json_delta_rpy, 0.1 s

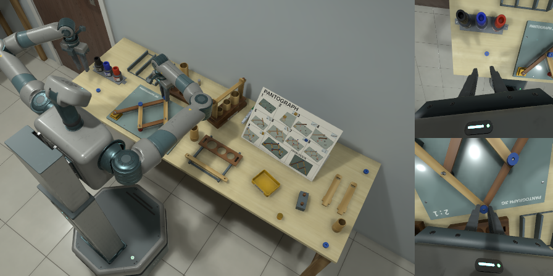R 596 83 61, 0 1 -100, 23 97 1, 23. L 394 465 203, 0 0 -100, 32 -95 0, 36. Base. Camera -244 -871 1534, 44 34 -83, 62 -78 0

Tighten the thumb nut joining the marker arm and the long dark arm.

{"right": {"position": {"x": -0.1, "y": -0.3, "z": -0.1}, "rotation": {"roll": 0.2, "pitch": 0.0, "yaw": -4.4}, "grip": 0.10}}
